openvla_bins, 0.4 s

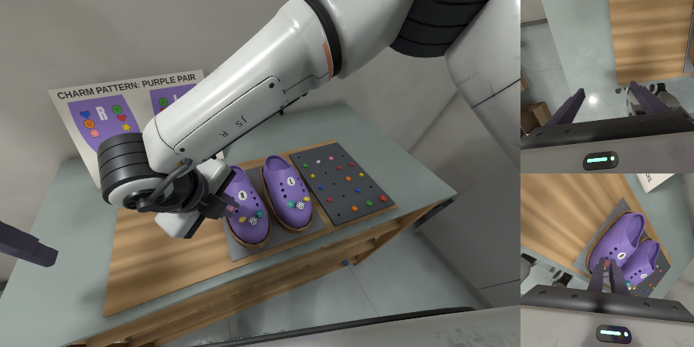R -68 78 435, 22 31 93, 56 -82 14, 14. L -390 145 287, 0 65 76, 94 -26 22, 110. Base. Head -7 49. Camera 1334, 0 -65 -76

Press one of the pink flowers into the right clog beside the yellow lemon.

131 133 142 128 128 128 8 128 128 128 128 128 128 219 128 128 128 128 128
